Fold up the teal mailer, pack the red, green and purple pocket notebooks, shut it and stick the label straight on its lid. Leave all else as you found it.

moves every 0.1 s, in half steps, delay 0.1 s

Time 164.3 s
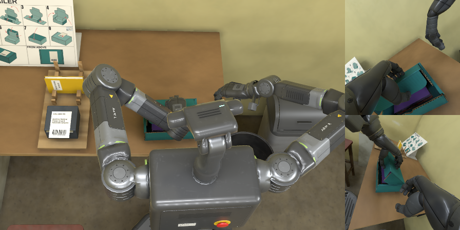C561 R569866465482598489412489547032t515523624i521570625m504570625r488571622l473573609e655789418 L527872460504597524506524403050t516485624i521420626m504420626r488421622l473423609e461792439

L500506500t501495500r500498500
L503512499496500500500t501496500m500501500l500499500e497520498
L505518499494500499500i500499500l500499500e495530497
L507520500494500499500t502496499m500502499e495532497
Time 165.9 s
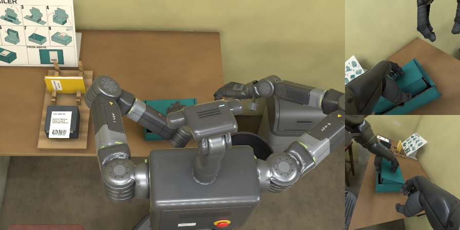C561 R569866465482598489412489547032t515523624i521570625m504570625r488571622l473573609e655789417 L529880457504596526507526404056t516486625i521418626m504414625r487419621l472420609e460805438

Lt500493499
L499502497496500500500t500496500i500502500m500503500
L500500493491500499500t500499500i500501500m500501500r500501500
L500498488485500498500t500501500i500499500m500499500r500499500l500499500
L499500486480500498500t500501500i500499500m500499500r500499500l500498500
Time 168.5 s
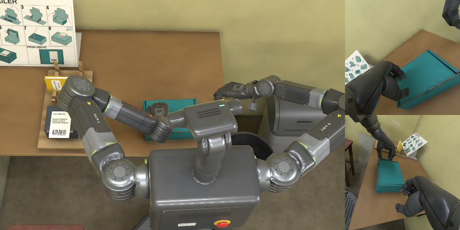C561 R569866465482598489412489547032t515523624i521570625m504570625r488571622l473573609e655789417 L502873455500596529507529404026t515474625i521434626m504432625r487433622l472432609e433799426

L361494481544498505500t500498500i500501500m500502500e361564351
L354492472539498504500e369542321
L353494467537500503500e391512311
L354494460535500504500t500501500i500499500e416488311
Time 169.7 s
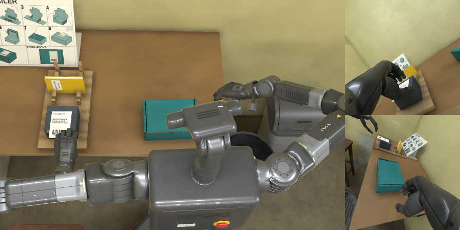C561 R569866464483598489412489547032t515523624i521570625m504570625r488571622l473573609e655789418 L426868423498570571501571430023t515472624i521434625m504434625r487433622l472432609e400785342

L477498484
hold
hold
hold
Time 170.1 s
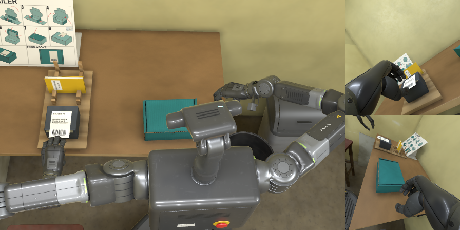C561 R569866464483598489412490547032t515523624i521570625m504570625r488571622l473573609e655789418 L421868420499570572501572430023t515472624i521434625m504434625r487433622l472432609e400784341

hold
hold
L502496501
hold
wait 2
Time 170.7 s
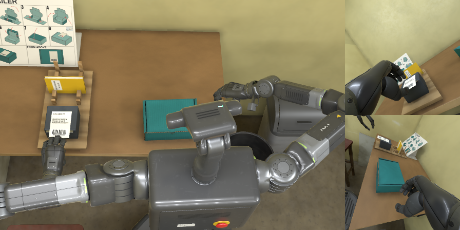C561 R569866464483598489412490547032t515523624i521570625m504570625r488571622l473573609e655789418 L421868420499570572502572430023t515472624i521434625m504434625r487433622l472432609e400784341

L494510506511500502500
L487522511521500501500e490542561
L481534517528500500500
L476542521534500501500
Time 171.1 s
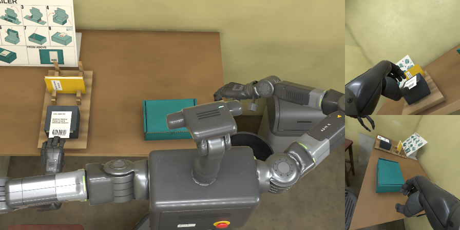C561 R569866464483598489412489547032t515523624i521570625m504570625r488571622l473573609e655789418 L419871422499560580501580440023t515472624i521434625m504434625r487433622l472432609e398791350

L475544523537500501500e504596584
L480542523537500501500e513598568
L485534526532498500500e518584548
L492522533525498501500
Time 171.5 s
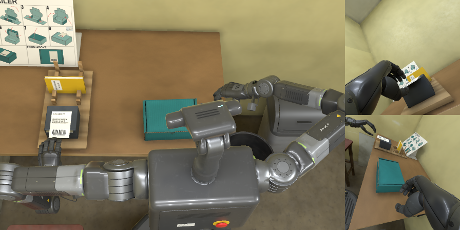C561 R569866464483598489412490547032t515523624i521570625m504570625r488571622l473573609e655789417 L414879427499539592501592461023t515472624i521434625m504434625r487433622l472432609e400809365

L497512537515498502500
L500506539509498501500
L500500535
L502498529502500501500
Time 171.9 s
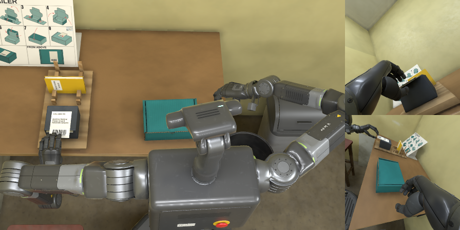C561 R569866464483598489412490547032t515523624i521570625m504570625r488571622l473573609e655789418 L414881435499531595501595469023t515472624i521434625m504434625r487433622l472432609e402816369

L500498516
hold
hold
hold
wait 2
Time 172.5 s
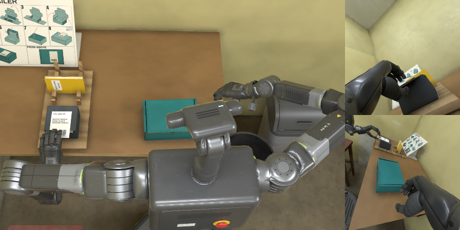C561 R569866464483598489412490547032t515523624i521570625m504570625r488571622l473573609e655789418 L413881436499531595501595469023t515472624i521434625m504434625r487433622l472432609e403816370

L501498498
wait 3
Lt500495500i500505500m500505500r500505500l500505500
hold
Li500505500m500505500r500505500l500505500
Lt500496500i500506500m500505500r500506500l500506500
Lt500496500i500505500m500505500r500505500l500506500
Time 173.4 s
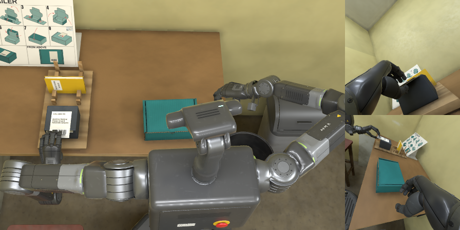C561 R569866464483598489412490547032t515523624i521570625m504570625r488571622l473573609e655789418 L413881436499531595501595469013t515467624i521440626m504440625r487438622l472437609e403816370

Lt500496500i500506500m500505500r500506500l500506500
Lt500496500i500506500m500506500r500506500l500506500
Lt500496500i500506500m500506500r500506500l500505500
Lt500496500
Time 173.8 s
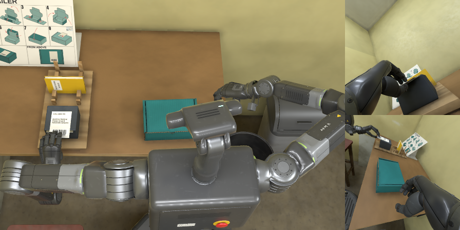C561 R569866464483598489412490547032t515523624i521570625m504570625r488571622l473573609e655789418 L413881436499531595500595469001t515463625i521447626m504447626r487447622l472445610e403816370

Lt500495500m500501499
Lt500496499i500504499m500502499r500504500l500503500
Lt501490496i499508497m500504498r500505500l500504500
Lt502484493i499511495m501506497r501503499
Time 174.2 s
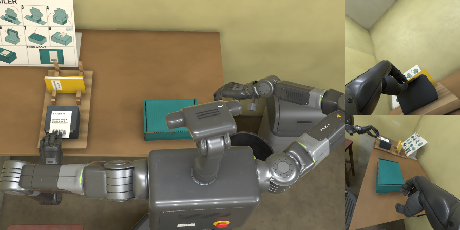C561 R569866464483598489412490547032t515523624i521570625m504570625r488571622l473573609e655789418 L413881436499531595500595469000t515462625i521448626m504448626r487449622l472448610e403816370

Lt502481492r501504498
Li499510496r501504498
Lr501503499
hold
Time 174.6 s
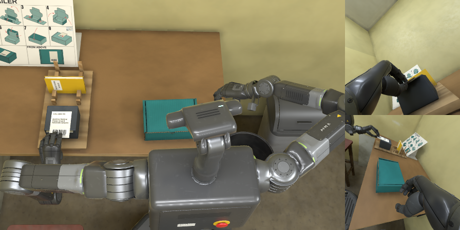C561 R569866464483598489412490547032t515523624i521570625m504570625r488571622l473573609e655789418 L413880436498531595500595469000t515461624i521449626m505449625r487451622l472451609e403816370

L503496499r501504498
L503488499r500503498
L502478501
L502470501
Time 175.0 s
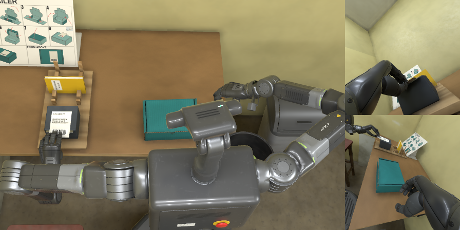C561 R569866464483598489412490547032t515523624i521570625m504570625r488571622l473573609e655789418 L413879437498531595500595469000t515460624i521450626m505449625r487451622l472451609e402814369

L502464501
L503460499
L503454499
L509450496
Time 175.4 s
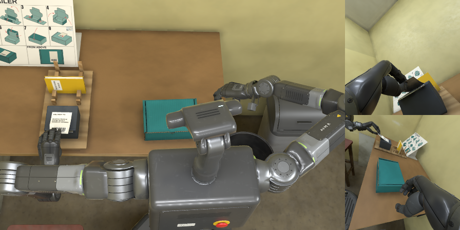C561 R569866464483598489412490547032t515523624i521570625m504570625r488571622l473573609e655789418 L414870437498531595500595469000t515460624i521450626m505449625r487453620l472451609e400808365

L522444490t502485494
L536444486
L549444487
L570456495
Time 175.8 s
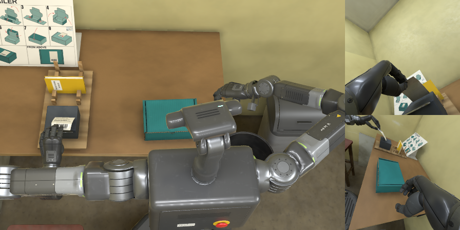C561 R569866464483598489412490547032t515523624i521570625m504570625r488571622l473573609e655789418 L420860434498531595501595469000t515460624i521450626m505449625r487453620l472451609e398799359

L598474507500498500500
L623490516498498499500
L631498522498498499500
L633498523e520568565
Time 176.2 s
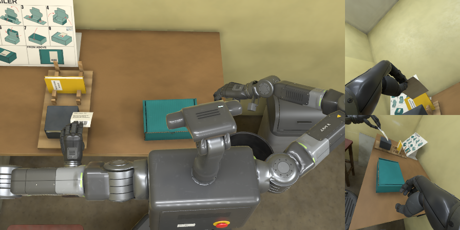C561 R569866464483598489412490547032t515523624i521570625m504570625r488571622l473573609e655789418 L443857437497532595501595468000t515460624i521450626m505449625r487453620l472451609e399805364

L634500521498498499500e528578575
L636498522497498501500e539584579
L636500522497498501500
L631498522
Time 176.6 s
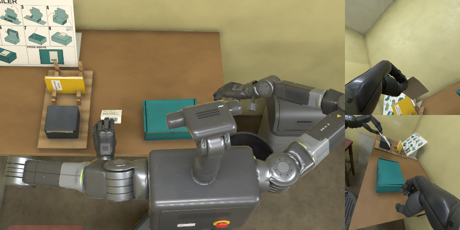C561 R569866464483598489412490547032t515523624i521570625m504570625r488571622l473573609e655789418 L470857441495533594502594467000t515460624i521450626m505449625r487453620l472451609e407823379

L628500522498498499500
L625504525500498500500
L614510528e586582544
L605514531502500501500e587570537
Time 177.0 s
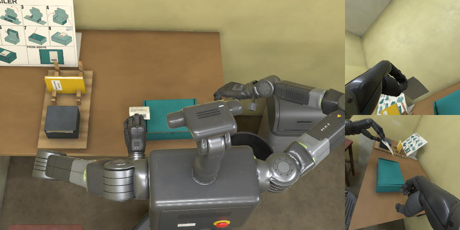C561 R569866464483598489412490547032t515523624i521570625m504570625r488571622l473573609e655789418 L495858446494533594502594467000t515460624i521450626m505449625r487453620l472451609e424841391

L597516532e587556537
L596516533503500499500e589544538
L596518533503502499500e591540535
L587516530503502499500e582532530
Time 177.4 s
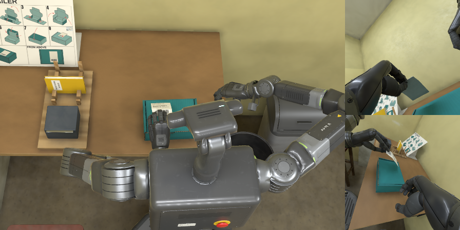C561 R569866464483598489412489547032t515523624i521570625m504570625r488571622l473573609e655789418 L516862454493532595503595469000t515460624i521450626m505449625r487453620l472451609e442851399

L566512522e564522521
L540506514
L516502505500500500500
hold
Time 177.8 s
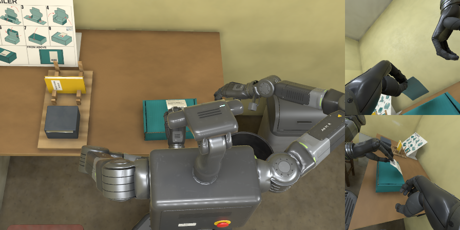C561 R569866465482598489412489547032t515523624i521570625m504570625r488571622l473573609e655789418 L526864457493531595502595469000t515460624i521450626m505449625r487453620l472451609e452855402

hold
hold
hold
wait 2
L497498498
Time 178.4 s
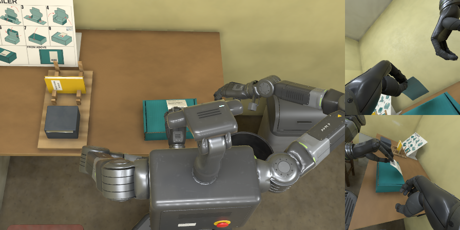C561 R569866464482598489412489547032t515523624i521570625m504570625r488571622l473573609e655789417 L525864457493531595502595469000t515460624i521450626m505449625r487453620l472451609e452855402

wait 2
L497500498
hold
R496498500501498498500t500503500i500498500m500498500r500497500l500498500
R481500505502494497500t501504499i500499500m500499500l500497500 L498506499
R463502511504490493500t501511498i500496499m500498499 L497516501
R446504517506486490500t500502500i500499500m500500501 L498528503
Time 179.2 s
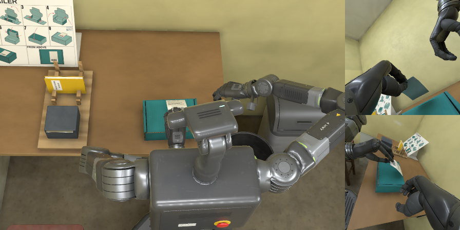C561 R566866466485598490410491544026t515528624i521568625m504569625r488568622l473571609e652789421 L525866457493531595502595469000t515460624i521450626m505449625r487453620l472451609e452855401

R437506521510482487500t500506499i500497500m500499500 L498532503
R435508524510480487500t499496501i500500501e436488557 L497530501496500500500
R434508521508480486500m500499500e430488556 L498522496489500498500
R434506521508480486500e425492553 L499516495484500500500
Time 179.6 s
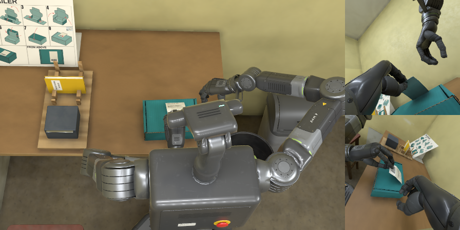C561 R554868471495600494405497531024t515529624i521567626m504568625r488568622l473570609e639786433 L525872458493534594503594466000t515460624i521450626m505449625r487453620l472451609e453856399

R435506520508480486500e429498546 L500514493482500499500t503485495i499511496m500504499
R440510516508482491500e435504539 L500514493479500499500
R447516508504486493500e443506529 L499514495480500498500
R443526502503488495500 L499514495480500498500
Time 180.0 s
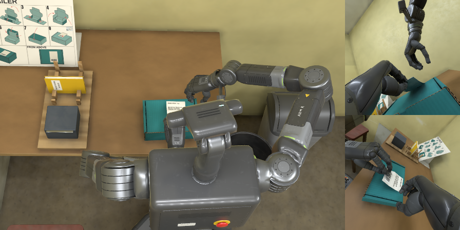C561 R542871474503600498402503519025t515527624i521567626m504568625r488568622l473570609e626787441 L525876456494546588503589454000t516460624i523450625m505448626r487453620l472451609e452857398

R437534500501488494500 L500512496482500499500
R438540498500490496500 L500508496488500500500m500506497
R445538498501492498500
R467534497501496498500 L501498498498500499500
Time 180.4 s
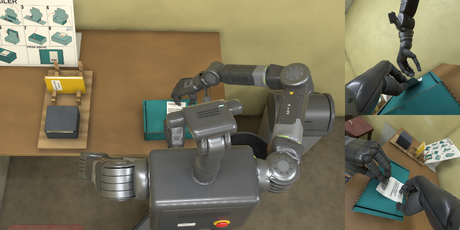C561 R530879475507600499401507511025t515527624i521567626m504568625r488568622l473570609e613793446 L525878456494554584504584446000t516460624i523450625m504449626r487453620l472451609e451857397

R488530497
R501524498
R502520497e498510499
R504518498e498506499
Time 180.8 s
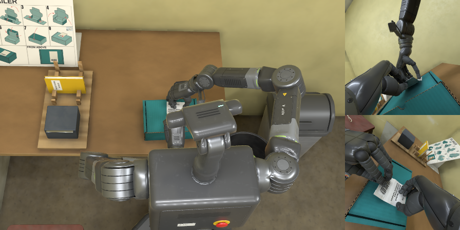C561 R528883475506600499401506511023t515527624i521565625m504566625r488568622l473570609e611796446 L525878456494554584504584446000t516460624i523450625m504449626r487453620l472451609e451857397

Ri500503501e495504501
Ri500504501
Ri500505501m500503501
hold
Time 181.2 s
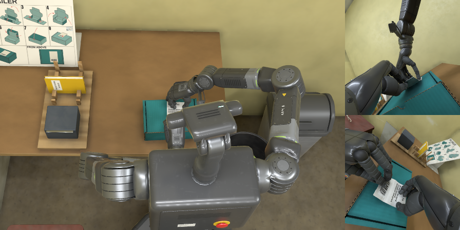C561 R527883475506600500401506511023t515527624i521564624m504565624r488568622l473570609e610796446 L525878456494554584504584446000t516460624i523450625m504449626r487453620l472451609e451857398

Ri501506502m500504502 Lt502492497i499505498m500502499
Ri501507502m500505502 Lt501500500i500499500m500501500
Lt500501500m500499500r500499500l500499500
Ri500508502m499505502 Lt500501500i500498501m500498500r500498500l500498500
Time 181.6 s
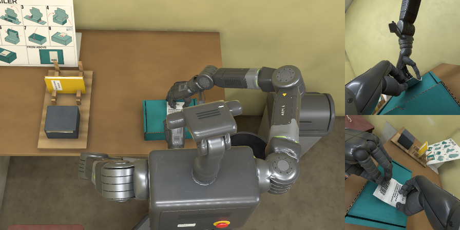C561 R528883475506600500401506511024t515527624i521565625m504566624r488568622l473570609e610796446 L525878456494554584504584446000t516463625i522451625m504449626r488453620l473450609e451857398

Lt500501500i500496501m500497500r500497500l500497500
Ri500508502m499505503 Lt500502499i500495501m500496500r500496500l500496500
Ri501509502m500505503 Lt500508499i501484501m500491500r500493500l500490500
Lt500513499i500484501m500489500r500488501l499488500
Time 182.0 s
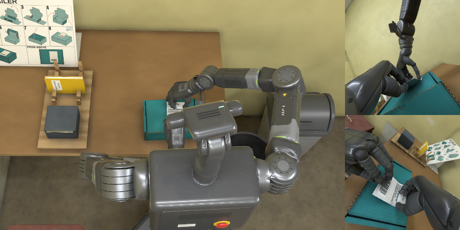C561 R528883475506600500401506511024t515527624i521565625m504566625r488568622l473570609e610796446 L525878456494554584504584446006t515466624i522447626m504444626r488449620l473445609e451857398

Ri501509502m500506503 Lt500513499l500492500
Ri500510502 L498498499t499510500i499495499r500490501l500493500
Lt499505500i499499499l500495500
Ri500511502
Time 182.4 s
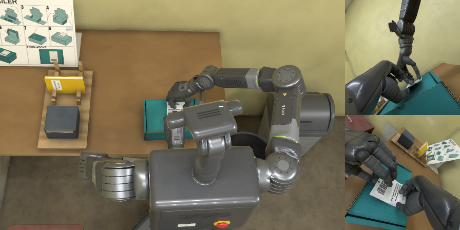C561 R528883475506600500401506511024t515527624i521566625m504567625r488568622l473570609e611796446 L525878456494554584504584446029t516479624i522435626m504435626r487436621l472435609e451857398

Rm499506503 L500498496t499500500
L500498493t499499500
Ri500511502 L500500488t499498500
Rm499507503 L499500481t499498500e499498497
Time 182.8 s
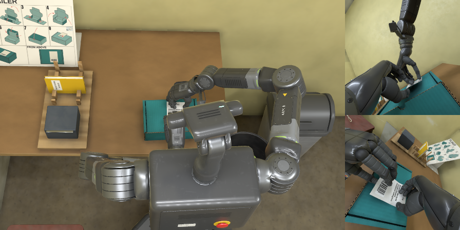C561 R528883475506600500401506511025t515527624i521566625m504567625r488568622l473570609e611796446 L525878455494554584504584446028t515478624i521435625m504435626r487435621l472433609e451857397

Ri500512502 L501498475t500495500
Ri501512502 L502496469t500494500
Rm500506503 L502498464
L500498465
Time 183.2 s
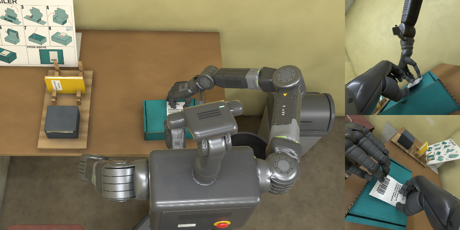C561 R528883475506600500401506511025t515527624i521567625m504567625r488568622l473570609e611796446 L526878448494554584504584446022t515472624i521435625m504435626r487435621l472433609e451858395

L500498477
L500500488
hold
hold
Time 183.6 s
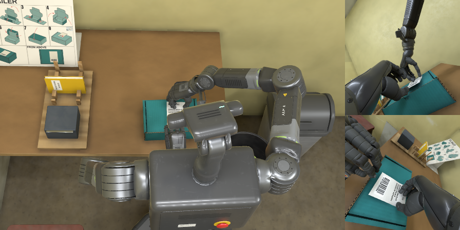C561 R528883475506600500401506511025t515527624i521567626m504567625r488568622l473570609e611796446 L526878445494554584504584446021t515472624i521435625m504435626r487435621l472433609e452859393

hold
hold
Ri500512501
L499500506
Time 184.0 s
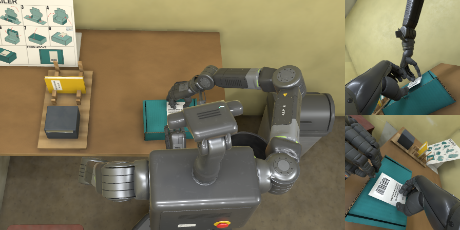C561 R528883475506600500401506511025t515527624i521567626m504567625r488568622l473570609e611796446 L526878445494554584504584446021t515472624i521435625m504435626r487435621l472433609e452859393

hold
hold
hold
R504494498i501509501 L497494477t500503500i500497500m500497499r500496500l500497500e493510477
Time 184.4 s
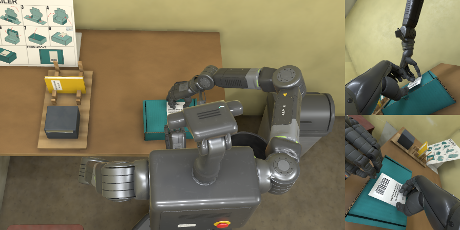C561 R528883475506600500401506511027t515527624i521569625m504567625r488568622l473570609e611796446 L526878445494554584504584446021t515472624i521435625m504435626r487435621l472433609e452859393

R502476492498498496500 L489488456t500509500i500491500m500491499r500491500l500491500e484512460
R502476464494492499500i500501500 L458484452496504500500t500514500i500486500m500487500r500486500l500486500
R504486430491486499500i499492499m500497498 L426484464491508499500t500512500i500488500m500487500l500488500
R506500411488482500500i499490499m500495497 L402486473486510501500r500493500
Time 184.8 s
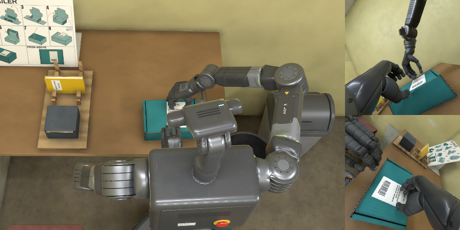C561 R529880465507600496400507504030t515527624i521573626m504571627r488568622l473570609e613793446 L516875437497558581502581442048t515485624i521421626m504422625r487421621l472419610e442858386

R506504415488482500500e515502495 L392486483484512500500r500497500e377420476
R504516446m500497499 L392484499481514501500e376398483
R503526479496496500500 L395482517478518501500e381378481
R502524497 L402482533477520503500
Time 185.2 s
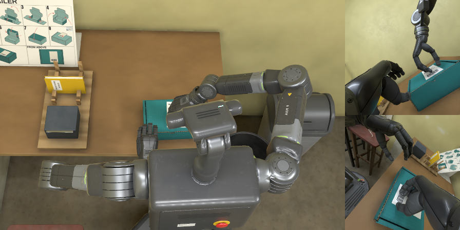C561 R529883456507599492400507497025t515527624i521568625m504566624r488568622l473570609e615795445 L494872437506569572494572431052t515486624i521420625m504419625r487419621l472418610e417838382

R502506501 L405480539476520505500
R504490500m500502501 L406478542476520505500
R500476500m500503502 L407478540475520504500
R478476498 L416480536477518503500
